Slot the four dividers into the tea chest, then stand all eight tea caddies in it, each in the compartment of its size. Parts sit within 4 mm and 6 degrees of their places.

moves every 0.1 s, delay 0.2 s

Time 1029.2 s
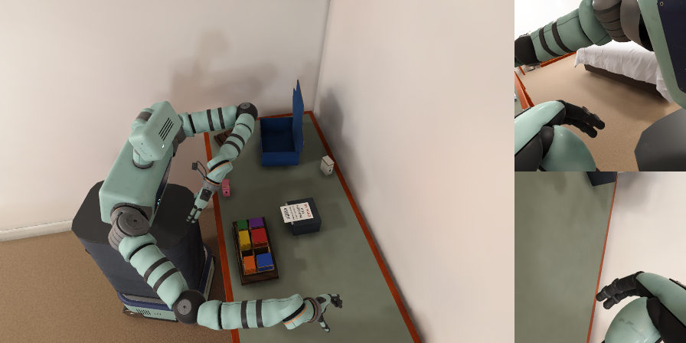C549 R560770339553579470550499587070t513498604i520580606m505580606e453742336 L442761430451587504508500600070t513502604i520420606m505420606e489721520

B497487552
B497485558
B496483563
B496482569
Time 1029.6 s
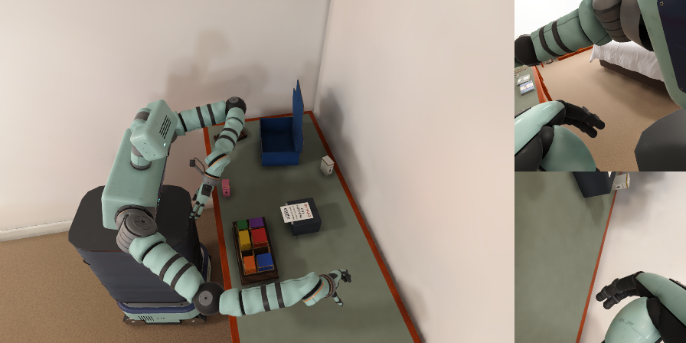C549 R572770361557579478537499593070t513498604i520580606m505580606e466742342 L443761434451587497493500600070t513502604i520420606m505420606e477721529

B496481573
B496480576
B496479578
B496479579
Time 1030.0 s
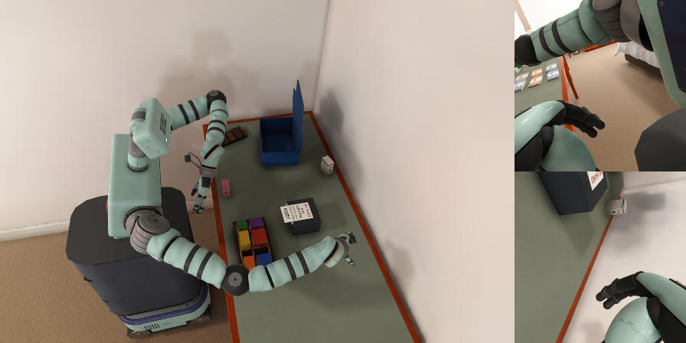C549 R585770397560579491516499599070t513498604i520580606m505580606e485742355 L442761440452587486472500596070t513502604i520420606m505420606e456721540

B496480578
B496480577
B496480575
B496482571
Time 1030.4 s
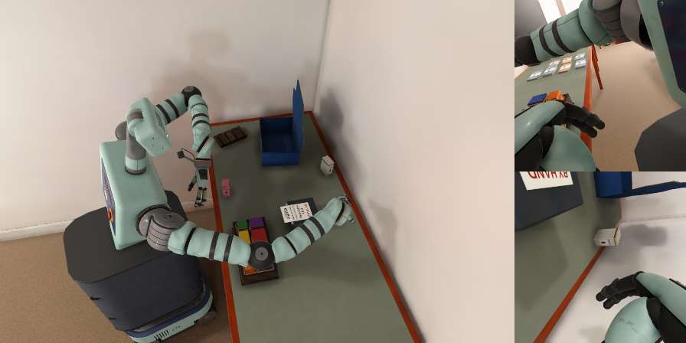C549 R589770440560579506491499600070t513498604i520580606m505580606e503742374 L441761447457587475449500586070t513502604i520420606m505420606e430721547

B496483566
B496484561
B497486555
B497488547
